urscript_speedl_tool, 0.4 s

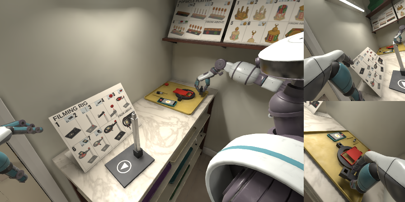R 407 590 1119, 1 100 0, -94 1 34, 18, tips 21 40 153, 34 77 155, 9 78 154. L -387 363 305, 13 87 47, 10 46 -88, 119, tips 21 14 152, 30 -130 154, 6 -130 154. Base. Camera 1524, -1 53 85, 100 3 0

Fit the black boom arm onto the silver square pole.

speedl(in_tool([-0.001, 0.002, -0.014, 0.00, 0.00, 0.00]), a=5) # right
rq_move(249) # right
set_thumb([0.000, 0.000, 0.000]) # right
set_index([0.000, 0.000, 0.000]) # right
set_middle([0.000, 0.000, 0.000]) # right
speedl(in_tool([0.000, 0.000, 0.000, 0.00, 0.00, 0.00]), a=5) # left
rq_move(0) # left
set_thumb([0.000, 0.000, 0.000]) # left
set_index([0.000, 0.000, 0.000]) # left
set_middle([0.000, 0.000, 0.000]) # left
set_base([0.000, 0.000, 0.000])
